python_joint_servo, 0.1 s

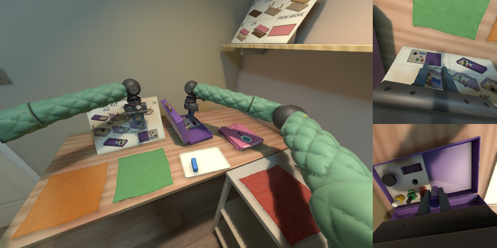R joints 85 35 -81 86 86 -96 -55, 885 -156 109, -1 0 -100, -96 -28 1, 19. L joints 90 41 -84 101 90 -96 70, 796 164 151, 0 0 -100, -18 98 0, 32. Torso joints 542. Base. Camera 153 -13 542, 83 -13 -54, -15 -99 0
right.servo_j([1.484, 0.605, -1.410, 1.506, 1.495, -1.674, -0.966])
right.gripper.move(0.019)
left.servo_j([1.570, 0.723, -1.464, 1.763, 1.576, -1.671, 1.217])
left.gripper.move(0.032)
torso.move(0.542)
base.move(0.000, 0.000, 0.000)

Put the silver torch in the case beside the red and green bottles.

right.servo_j([1.478, 0.537, -1.411, 1.361, 1.464, -1.656, -1.045])
right.gripper.move(0.000)
